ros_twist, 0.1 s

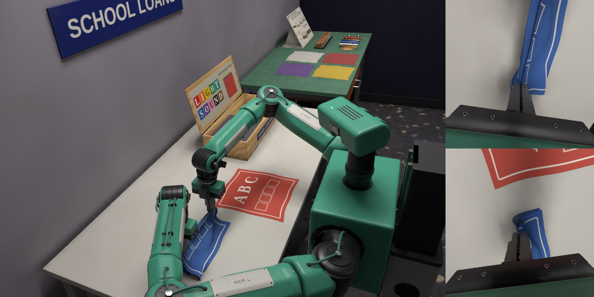R 538 -1 80, -1 0 -100, -100 0 1, 3. L 538 207 79, 0 1 -100, -100 -1 0, 3. Base. Camera 8 901 961, 39 -76 -52, -91 -42 -7

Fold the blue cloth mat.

right_twist: {linear: {x: 0.087, y: -0.001, z: -0.081}, angular: {x: 0.00, y: 0.00, z: 0.00}}
right_gripper: {position: 0.003}
left_twist: {linear: {x: 0.087, y: 0.007, z: -0.072}, angular: {x: 0.00, y: 0.00, z: 0.00}}
left_gripper: {position: 0.003}
cmd_vel: {linear: {x: 0.000, y: 0.000}, angular: {z: 0.00}}
